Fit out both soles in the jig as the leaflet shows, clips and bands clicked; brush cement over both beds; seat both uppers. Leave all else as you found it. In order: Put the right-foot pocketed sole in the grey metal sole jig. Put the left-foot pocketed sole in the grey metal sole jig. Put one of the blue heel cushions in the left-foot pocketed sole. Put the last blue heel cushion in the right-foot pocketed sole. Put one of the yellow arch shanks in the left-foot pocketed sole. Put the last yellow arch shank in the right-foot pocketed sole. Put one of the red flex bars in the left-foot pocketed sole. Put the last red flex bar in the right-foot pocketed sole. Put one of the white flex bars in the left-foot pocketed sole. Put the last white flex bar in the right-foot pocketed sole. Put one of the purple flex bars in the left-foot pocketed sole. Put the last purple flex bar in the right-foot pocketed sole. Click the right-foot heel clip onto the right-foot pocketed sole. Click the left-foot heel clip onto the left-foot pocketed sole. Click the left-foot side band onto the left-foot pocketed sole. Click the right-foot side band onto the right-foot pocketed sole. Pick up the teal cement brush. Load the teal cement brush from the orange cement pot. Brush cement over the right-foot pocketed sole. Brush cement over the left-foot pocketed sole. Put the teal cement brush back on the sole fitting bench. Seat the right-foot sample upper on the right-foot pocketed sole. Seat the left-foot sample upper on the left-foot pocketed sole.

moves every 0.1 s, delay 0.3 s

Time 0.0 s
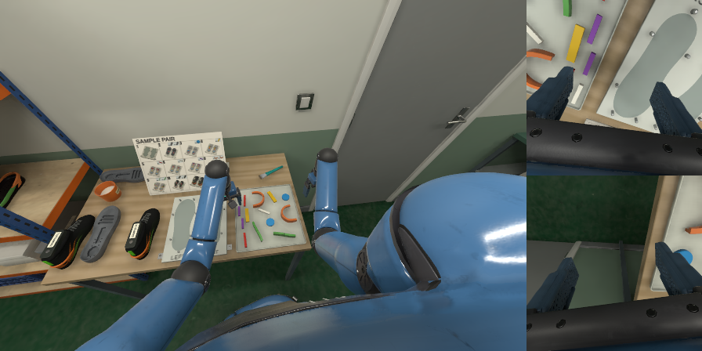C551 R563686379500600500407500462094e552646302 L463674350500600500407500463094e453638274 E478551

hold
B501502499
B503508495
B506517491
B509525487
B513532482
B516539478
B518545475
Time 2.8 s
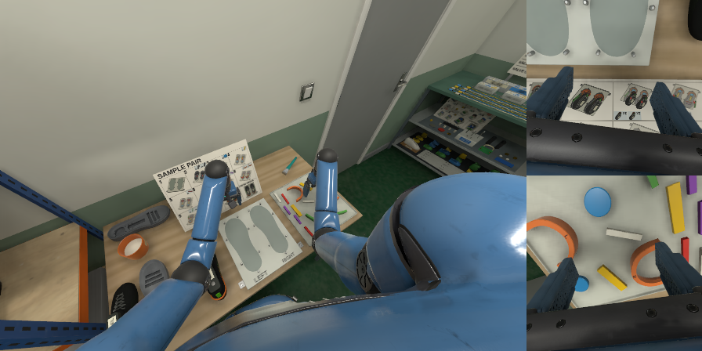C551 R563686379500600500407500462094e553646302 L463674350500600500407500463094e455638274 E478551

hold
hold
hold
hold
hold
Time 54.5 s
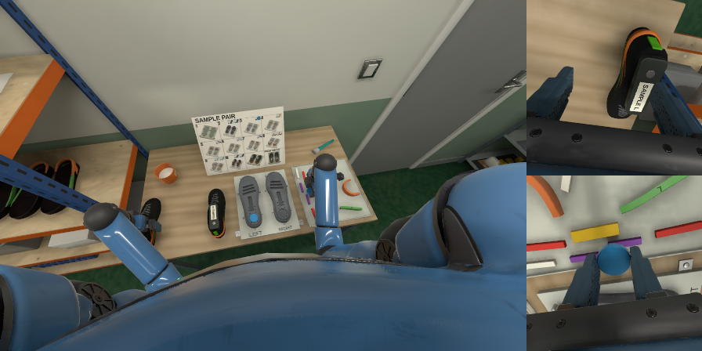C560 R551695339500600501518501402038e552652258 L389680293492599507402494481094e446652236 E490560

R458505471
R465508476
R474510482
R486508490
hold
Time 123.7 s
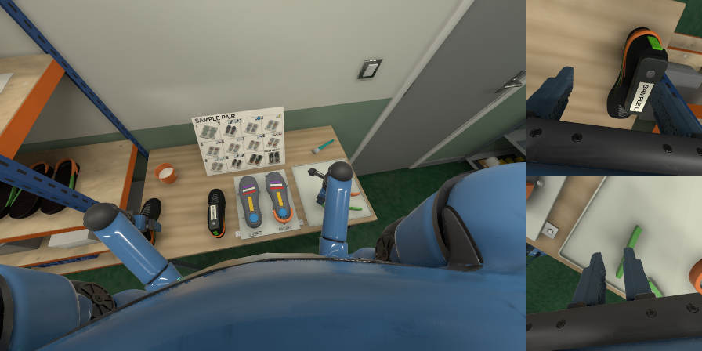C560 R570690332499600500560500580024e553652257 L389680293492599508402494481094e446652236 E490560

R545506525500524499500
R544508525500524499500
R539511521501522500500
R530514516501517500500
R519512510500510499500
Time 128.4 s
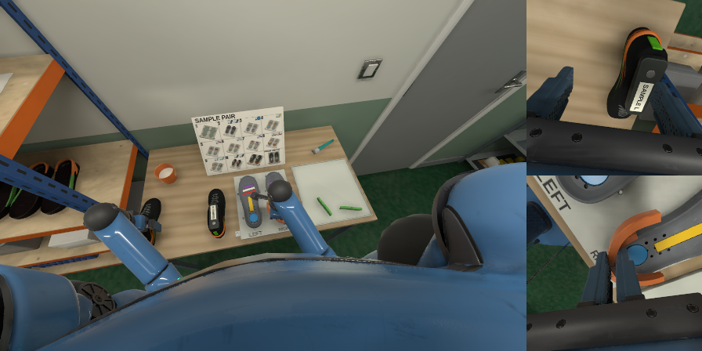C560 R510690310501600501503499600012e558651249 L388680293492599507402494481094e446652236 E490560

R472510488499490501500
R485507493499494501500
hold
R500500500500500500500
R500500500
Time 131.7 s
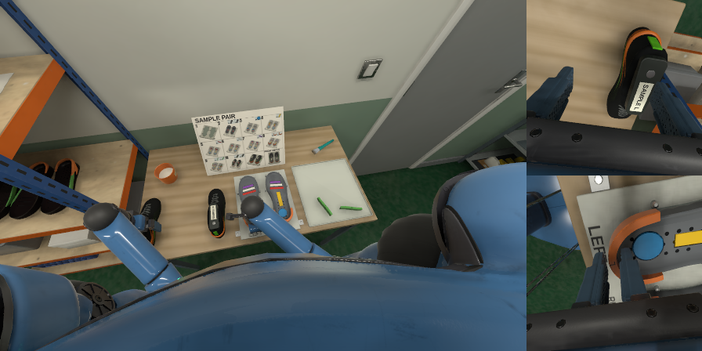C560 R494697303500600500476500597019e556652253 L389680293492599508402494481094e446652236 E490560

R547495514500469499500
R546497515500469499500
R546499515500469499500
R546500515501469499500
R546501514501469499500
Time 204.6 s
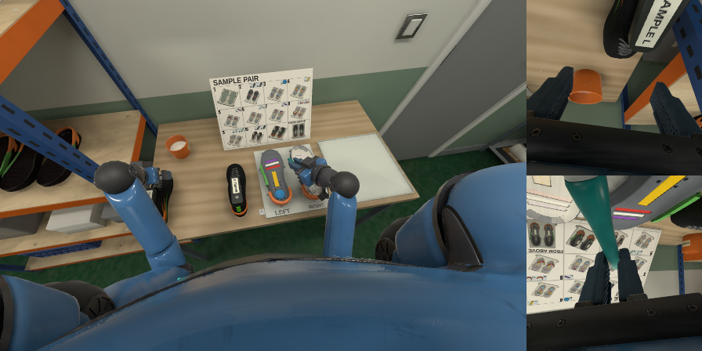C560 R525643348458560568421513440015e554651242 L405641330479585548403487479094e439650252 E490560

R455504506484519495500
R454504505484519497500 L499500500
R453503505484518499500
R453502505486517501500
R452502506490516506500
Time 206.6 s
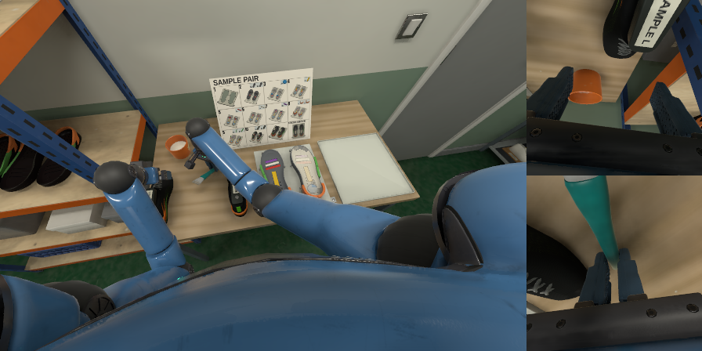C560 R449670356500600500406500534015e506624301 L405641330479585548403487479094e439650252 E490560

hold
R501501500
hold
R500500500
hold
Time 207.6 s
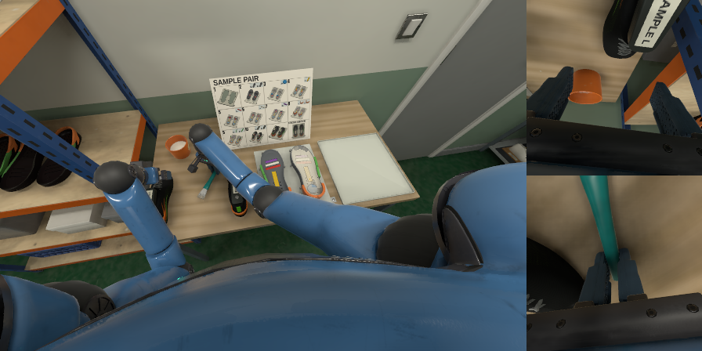C560 R449674356500600500406500534015e506625301 L405641330479585548403487479094e439650252 E490560

R510469502502499500500
R518460504507496502500
R524458505512495504500
R527456506517494506500
R527455507520494507500
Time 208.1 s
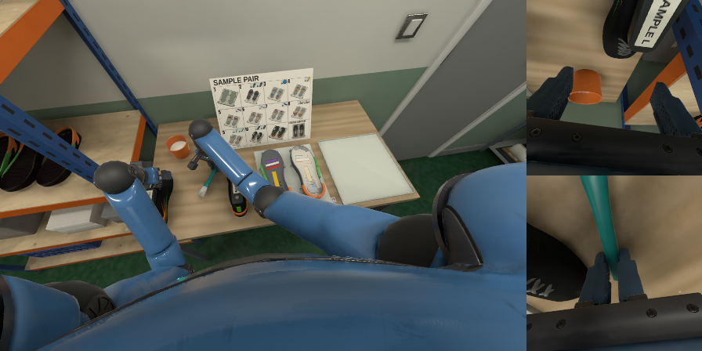C560 R452666357499600503405498532015e509627299 L405641330479585548403487480094e439650252 E490560

R527455507520494506500
R529456508519494503500
R536464508518493499500
R543475508516493494500
R549488508512494491500
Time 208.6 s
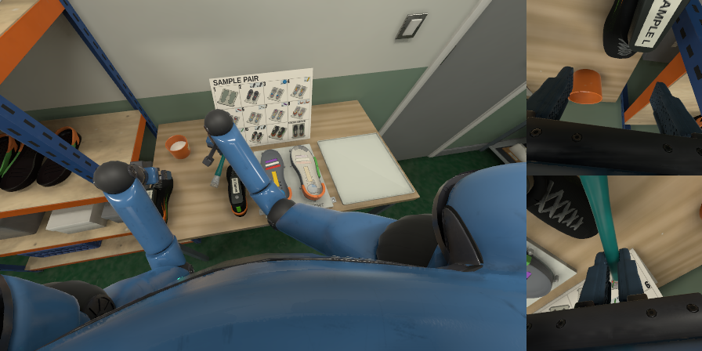C560 R467641361485592535404478517015e519637293 L405641330479585548403487480094e439650252 E490560

R553498507508494489500
R554504507505494488500
R553507506502494488500
R553509505500495490500
R552509505499494492500
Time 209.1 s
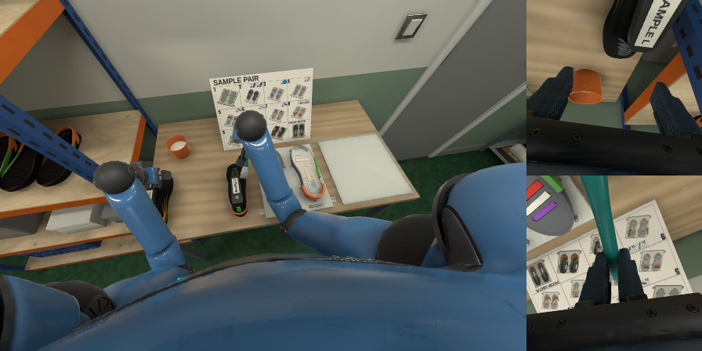C560 R492632365490584554401489499015e530643288 L405641330479585548403487480094e439650252 E490560

R552509505499493494500
R552508504499493495500
R551508505502492497500
R548508506506492499500
R540508505507493500500
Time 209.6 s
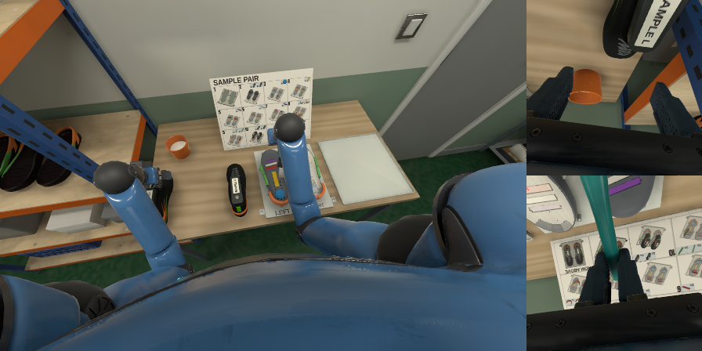C560 R521637368496585553401504487015e543646285 L405641330479585548403487480094e439650252 E490560

R530507504506494501500
R516504502
R505501500501499500500
R500500500
hold
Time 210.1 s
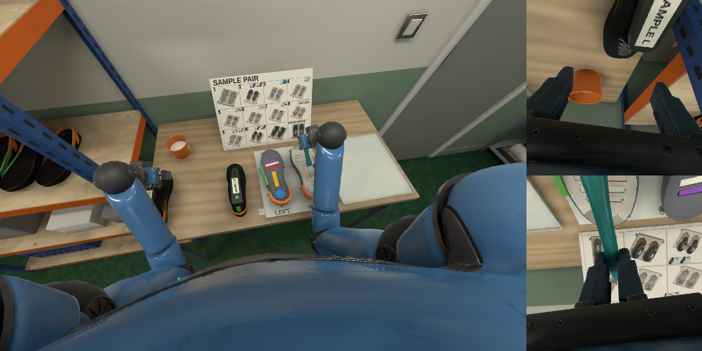C560 R543642371489579560404507474015e551649277 L405641330479585548403487480094e439650252 E490560

hold
hold
hold
hold
hold
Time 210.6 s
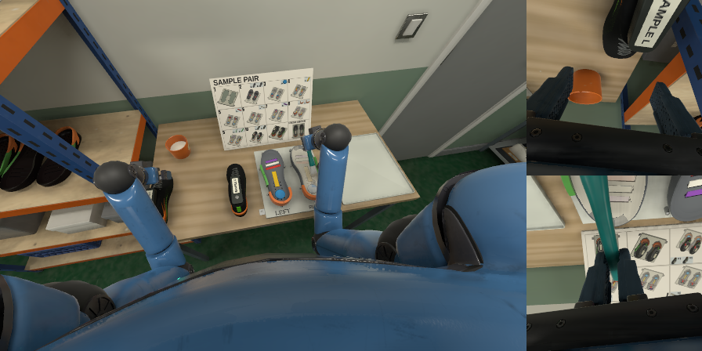C560 R543642371489579560404507474015e552649276 L405641330479585548403487479094e439650252 E490560

R499507500
R499514499501500499500
R500514499
R500511498
R501507488500501499500
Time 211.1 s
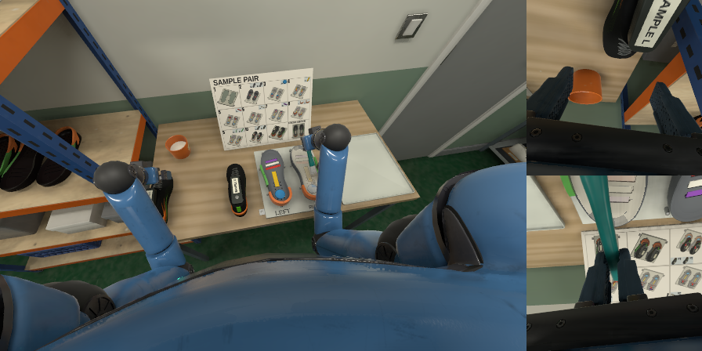C560 R543644371489579560404507474015e552650274 L405641330479585548403487479094e439650252 E490560

R504503477499502498500
R510501476499508498500
R514501481500513499500
R510500484500510500500
R505500485500505501500
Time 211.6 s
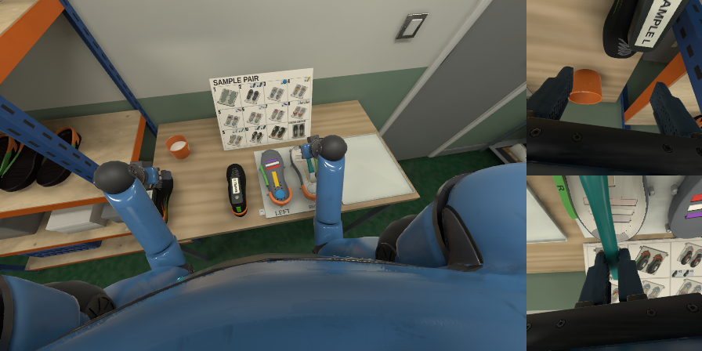C560 R545648364493579560403510477015e552651264 L405641330479585548403487480094e439650252 E490560

R505500488501507501500
R508499492501512501500
R510499496501515501500
R510500498501513500500
R501500500500501500500
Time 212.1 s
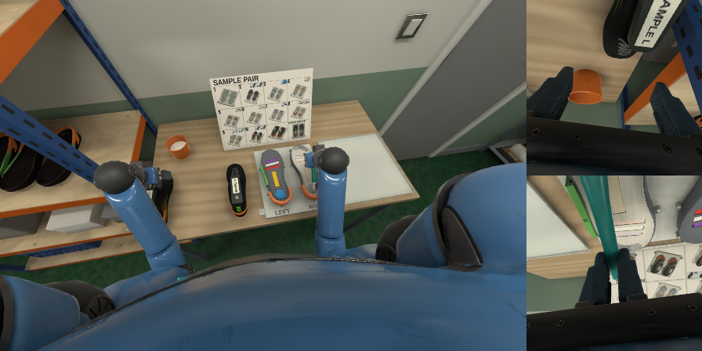C560 R549648356504579561401509495015e552652257 L405641330479585548403487480094e439650252 E490560

R491500502500489500500
R490500505501486499500
R492500507502487499500
R493499511502490499500
R494499516502492499500
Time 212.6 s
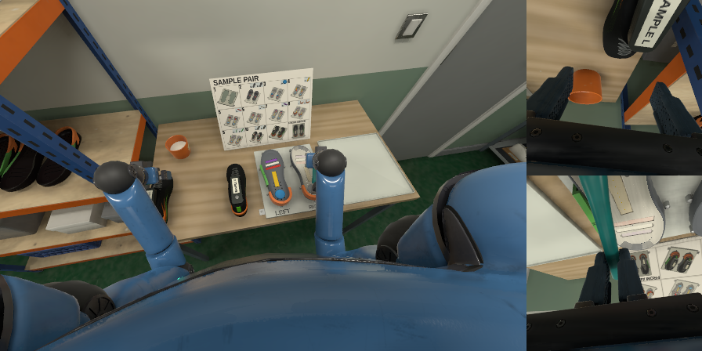C560 R550648356505578562400508498015e552652257 L405641330479585548403487479094e439650252 E490560

R490499522502489501500
R487498528503488503500
R493497535503496503500
R502497540503505503500
R506497542503508503500
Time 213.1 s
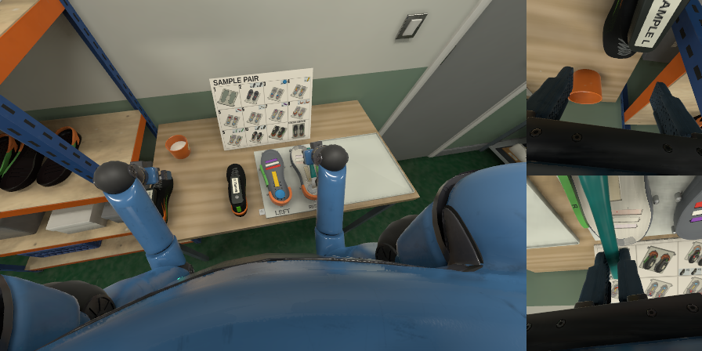C560 R545648365492576565403509478015e552651264 L405641330479585548403487479094e439650252 E490560

R505498541503505502500
R494497536504494502500
R482495529505482503500
R475494521506475503500
R472494515506473503500
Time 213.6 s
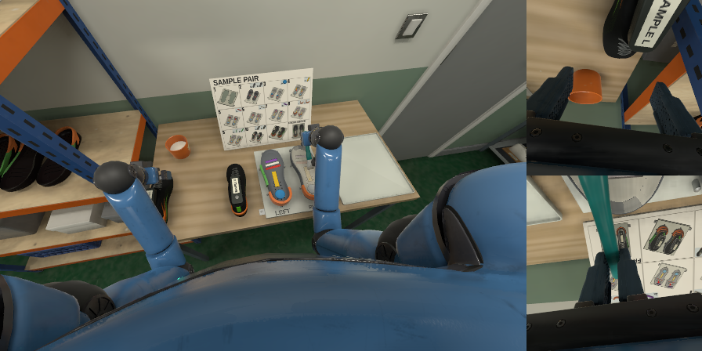C560 R545647387491572569402505482015e552648281 L405641330479585548403487479094e439650252 E490560

R471495507504472503500
R474496500503472503500
R478497494503475502500
R481498492502480501500
R484498498501488501500
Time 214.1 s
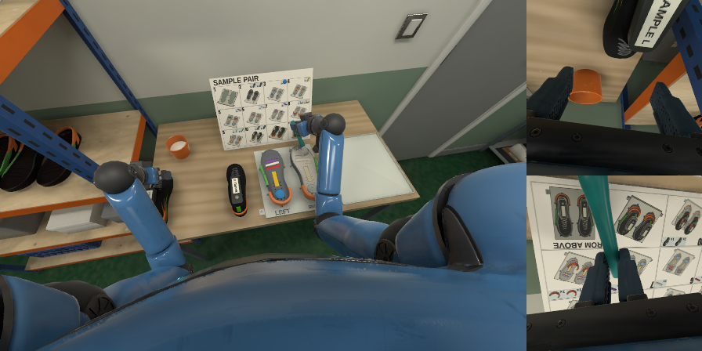C560 R531644396455565562421504439015e554645291 L405641330479585548403487479094e439650252 E490560

R485498504501495502500
R484499505501498501500
R486499504501500500500
R497500501
R508500498501500501500
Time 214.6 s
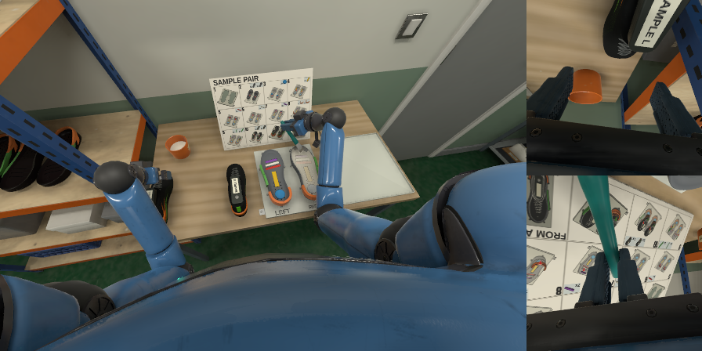C560 R521643395439561550439504421015e554643295 L405641330479585548403487479094e439650252 E490560

R513500495
R514500494500500501500
R514501496499504500500
R514501500499510499500
R515501505499516499500
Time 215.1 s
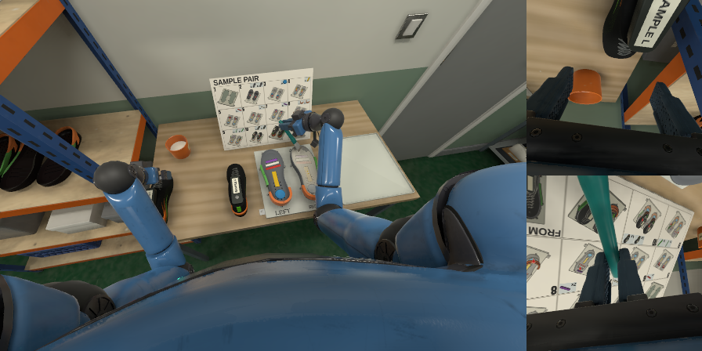C560 R522643395438560551439505421015e555644293 L405641330479585548403487480094e439650252 E490560

R517501507499520500500
R517501504499519500500
R513501501499514499500
R502500500500502500500
R490499500501491501500
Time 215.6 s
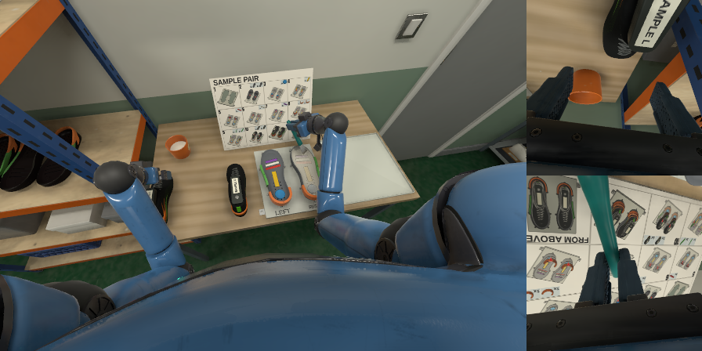C560 R531644396453562563421503439015e554646288 L405641330479585548403487479094e439650252 E490560

R485499497502483501500
R483498494502480501500
R484498494501482501500
R486498497501487501500
R487498502502493501500
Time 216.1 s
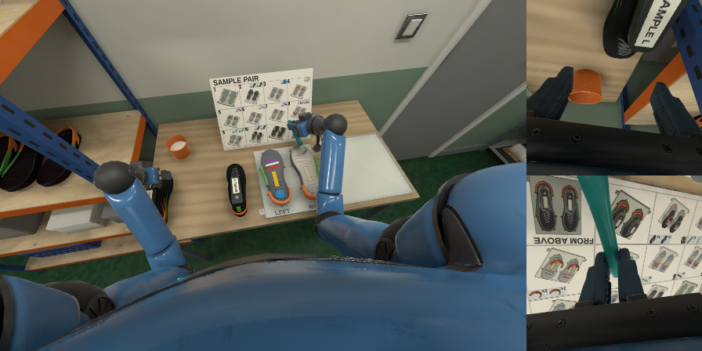C560 R528644395447561559427504431015e555645290 L405641330479585548403487479094e439650252 E490560

R486499504
R486499504
R488499503
R492499501
hold
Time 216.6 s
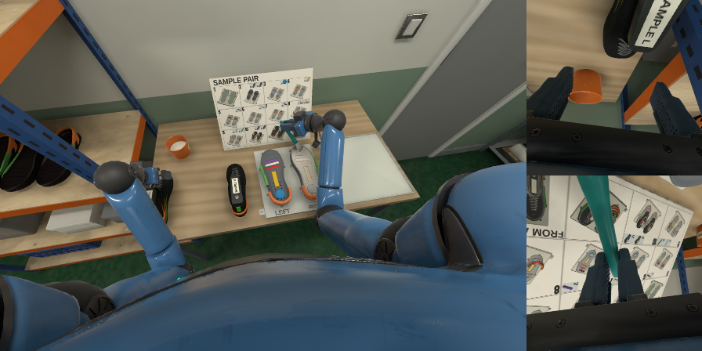C560 R520643395437559551440505420015e554643293 L405641330479585548403487479094e439650252 E490560

hold
hold
hold
R500500500
R500499500500501500500
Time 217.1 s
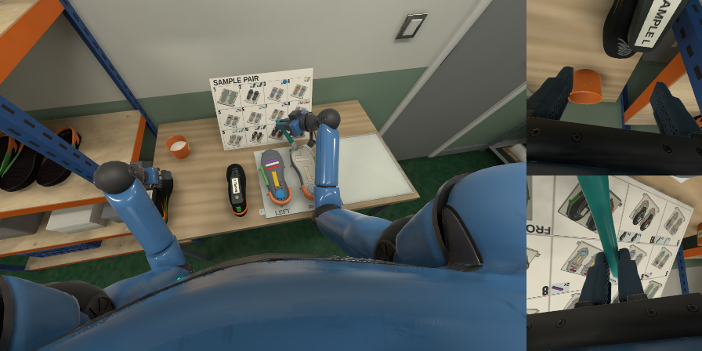C560 R517643396437559551439505421015e553643294 L405641330479585548403487479094e439650252 E490560

R505492501501505500500
R510484503501512500500
R518485506501521500500
R525491508501529500500
R529495508502534499500
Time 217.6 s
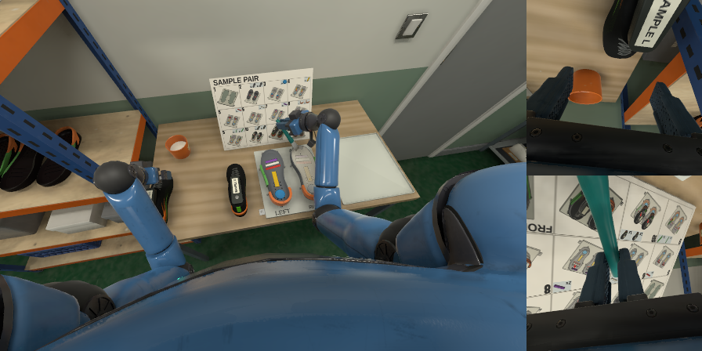C560 R519641396441558555435505424015e553644293 L405641330479585548403487479094e439650252 E490560

R531496508502535499500
R531497507502535499500
R531498506501535498500
R531498505501535498500
R531498505501535498500
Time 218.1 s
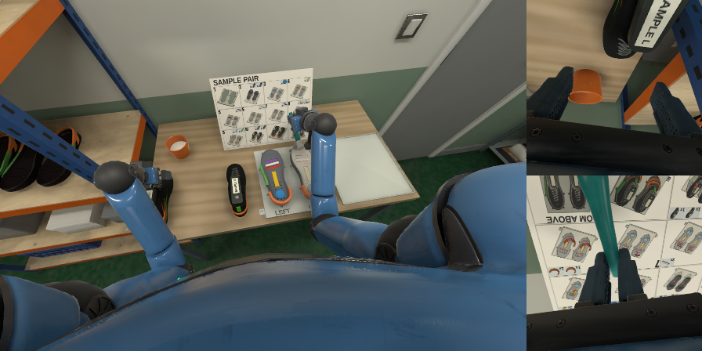C560 R534637401481557580404507473015e549646286 L405641330479585548403487479094e439650252 E490560

R531500503500535498500
R530500502500534498500
R527503501500531498500
R522507500500526499500
R513513499500516499500
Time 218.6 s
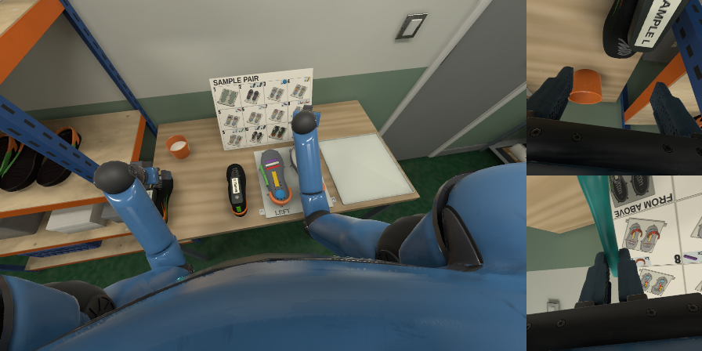C560 R551636403536556575408510537015e544643293 L405641330479585548403487479094e439650252 E490560

R505517499500507499500
R497513498
R490506496
R487501493
R488500491501500499500
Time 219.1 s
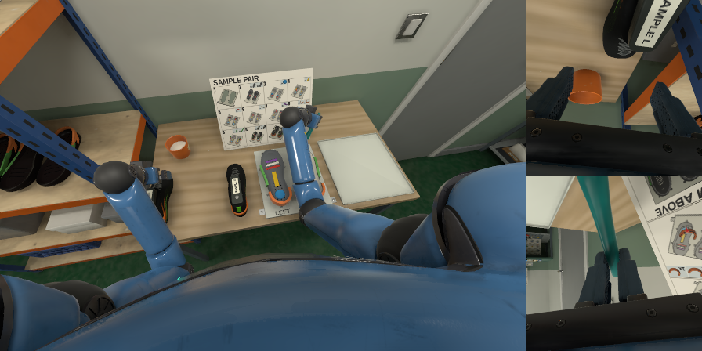C560 R559642403560554559425511565015e542641296 L405641330479585548403487479094e439650252 E490560

R488501492500497499500
R488501494499493500500
R488501497499490501500
R489501501499489500500
R496500501500496500500
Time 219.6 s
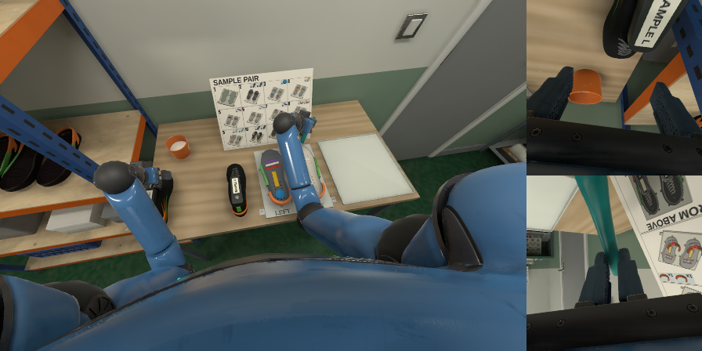C560 R552643399558554561423512563015e541643292 L405641330479585548403487479094e439650252 E490560

R506499499501506500500
R511499500501511500500
R512499503501510499500
R512498506502506499500
R512499508
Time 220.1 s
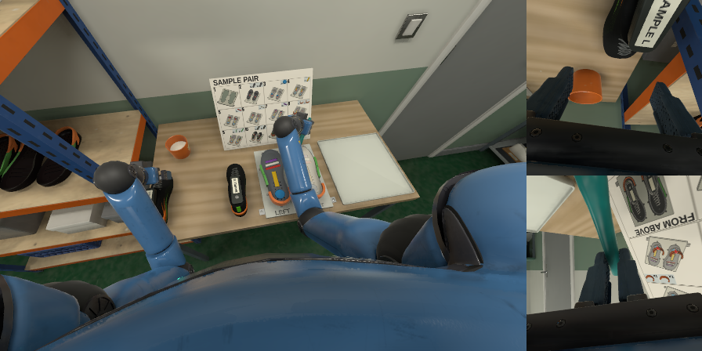C560 R550643399555554564420512559015e540643292 L405641330479585548403487479094e439650252 E490560

R513499508
R513499506
R508499503
R503499501
hold
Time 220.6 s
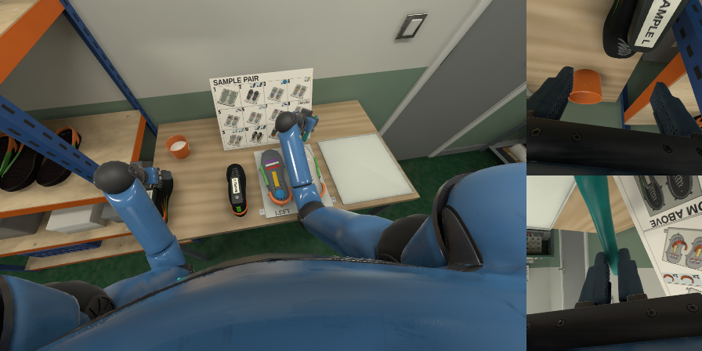C560 R557643403560552560425511565015e542642296 L405641330479585548403487480094e439650252 E490560

hold
hold
hold
hold
R492487499501498500500
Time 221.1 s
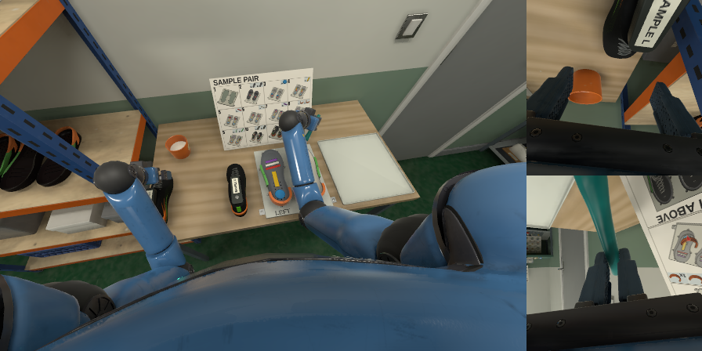C560 R559643403560552560425511565015e542642296 L405641330479585548403487479094e439650252 E490560

R481475498502495499500
R466475498504491498500
R453481497505487497500
R448485496506486497500
R447487496507486498500
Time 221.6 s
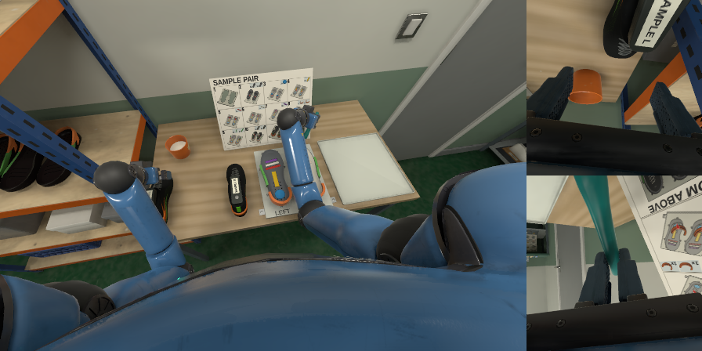C560 R553636403557550565422510561015e539642295 L405641330479585548403487479094e439650252 E490560

R446489496507486498500
R446490496506485498500
R446490496506485499500
R446490495507485499500
R446491495507486499500
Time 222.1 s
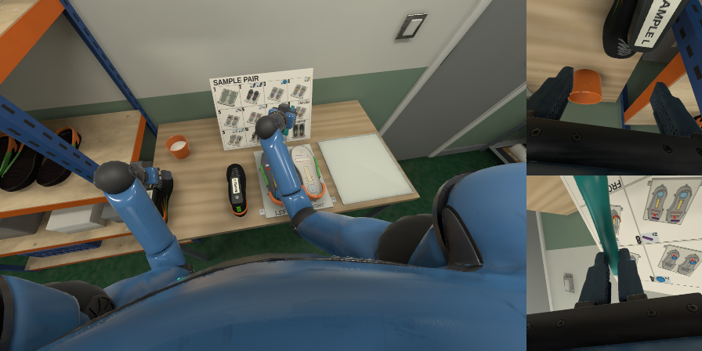C560 R524629400540539583409509540015e534643289 L405641330479585548403487479094e439650252 E490560

R445492495506486500500
R444492494506485500500
R445491494507485500500
R445492494507485501500
R445493494507485501500
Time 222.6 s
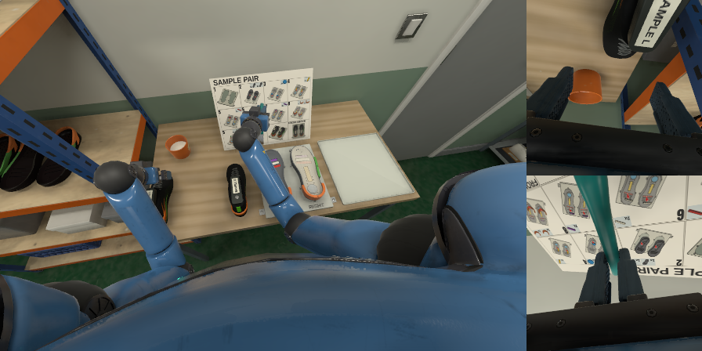C560 R493624398516528595401507514015e528643286 L405641330479585548403487479094e439650252 E490560

R445494494507485502500
R445493493506485502500
R444493493506485502500
R444494493507485502500
R445495493507485503500
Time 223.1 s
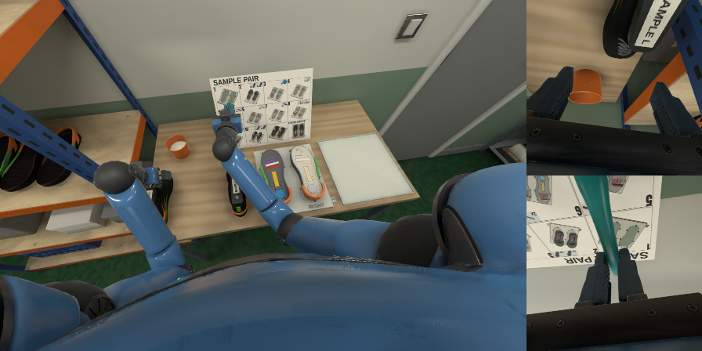C560 R462620394488515598401505487015e522641285 L405641330479585548403487479094e439650252 E490560

R445496492506485503500
R445496492505485503500
R445498492505485503500
R445499492506485504500
R448502492505486504500
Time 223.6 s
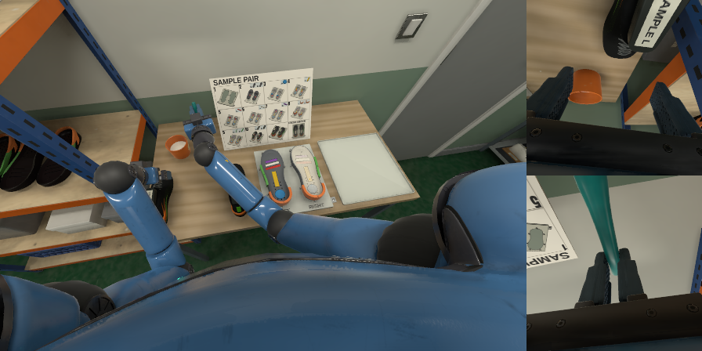C560 R431617389461502592408503461015e513636287 L405641330479585548403487479094e439650252 E490560

R460509494504489503500
R473516496503492502500
R486522498501495501500
R496525500
R501527500
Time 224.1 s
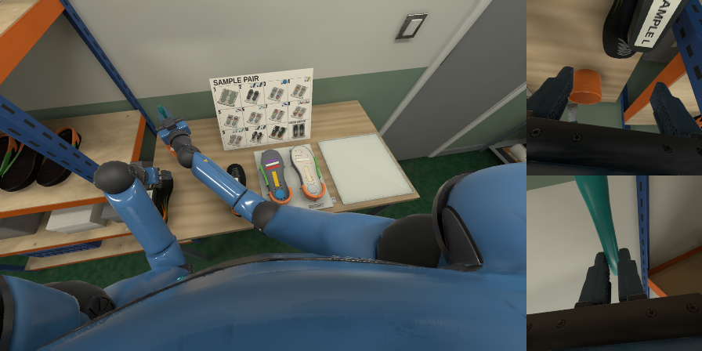C560 R405619385440491580420502440015e504629291 L405641330479585548403487479094e439650252 E490560

R501527500
R500525500
R500521500
R500513500
R500502500
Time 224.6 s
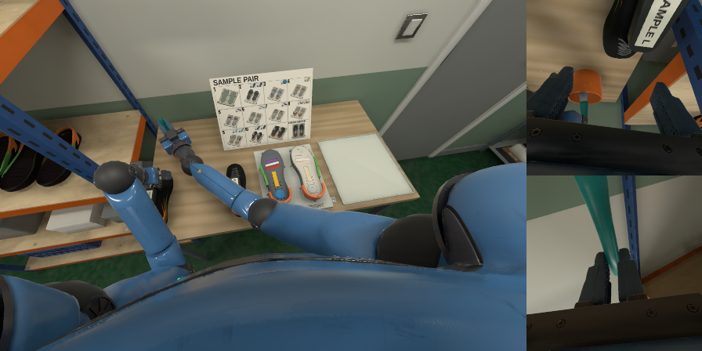C560 R403633385438490578422502438015e503628292 L405641330479585548403487479094e439650252 E490560

R500490501
R501482500
R501478500
R500476500
R500477499
